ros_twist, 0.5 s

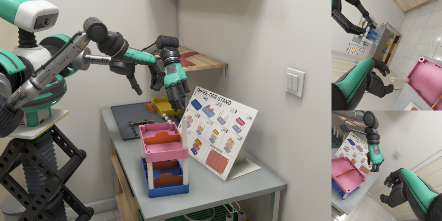R 552 -246 443, 12 11 -99, 75 64 16, 29, tips 15 25 124, 21 69 125, 4 69 125, -12 70 122, -28 72 109. L 614 -85 339, 28 3 -96, -10 99 1, 32, tips 15 -23 124, 24 -71 125, 6 -70 125, -10 -40 65, -22 -40 58. Base. Camera 802 -1091 694, -21 91 -34, 98 21 -4

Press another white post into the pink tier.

right_twist: {linear: {x: 0.000, y: 0.000, z: 0.000}, angular: {x: 0.00, y: 0.00, z: 0.00}}
right_gripper: {position: 0.030}
right_thumb: {thumb_x: 0.000, thumb_y: 0.000, thumb_z: 0.000}
right_index: {index_x: 0.000, index_y: 0.000, index_z: 0.000}
right_middle: {middle_x: 0.000, middle_y: 0.000, middle_z: 0.000}
right_ring: {ring_x: 0.000, ring_y: 0.000, ring_z: 0.000}
right_little: {little_x: 0.000, little_y: 0.000, little_z: 0.000}
left_twist: {linear: {x: -0.088, y: 0.136, z: 0.168}, angular: {x: 0.10, y: 0.27, z: -0.17}}
left_gripper: {position: 0.032}
left_thumb: {thumb_x: 0.000, thumb_y: 0.000, thumb_z: 0.000}
left_index: {index_x: 0.000, index_y: 0.000, index_z: 0.000}
left_middle: {middle_x: 0.000, middle_y: 0.000, middle_z: 0.000}
left_ring: {ring_x: 0.000, ring_y: 0.000, ring_z: 0.000}
left_little: {little_x: -0.001, little_y: 0.002, little_z: 0.002}
cmd_vel: {linear: {x: 0.000, y: 0.000}, angular: {z: 0.000}}
